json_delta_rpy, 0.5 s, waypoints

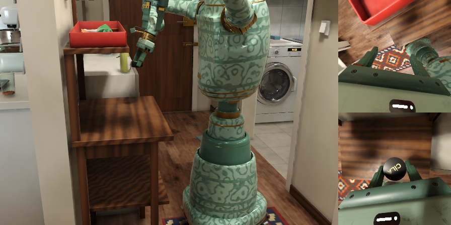R 437 -120 1006, 46 10 -88, 21 -98 0, 56. L 412 241 1211, 18 0 -98, -63 -77 -12, 88. Base. Camera 609 1613 1324, -18 -93 -31, -98 19 0

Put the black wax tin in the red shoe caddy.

{"right": {"position": {"x": 4.4, "y": 62.3, "z": 191.9}, "rotation": {"roll": -0.4, "pitch": 0.3, "yaw": 8.0}, "grip": 0.40}, "left": {"position": {"x": 0.0, "y": 0.1, "z": 0.0}}, "base": {"forward": -0.1, "left": 0.0, "turn_left": 0.0}}
